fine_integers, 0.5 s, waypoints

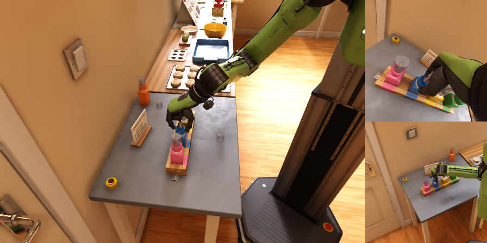R 421 -384 116, 0 0 -100, 50 -86 0, 22, tips 17 20 124, 15 69 126, 6 45 70, -11 41 62. Base. Camera 836 47 657, -54 -54 -65, -70 72 -2
42058,-38437,11584,-30320,-8217,-20,2190,1692,1981,12429,1493,6882,12558,639,4459,7002,-1073,4106,6170,0,0,0

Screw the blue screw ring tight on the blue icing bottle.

42047,-38386,11587,-30313,-8205,-7,1114,-343,2795,12456,3300,6139,12480,634,4455,7009,-1075,4104,6180,1,0,1
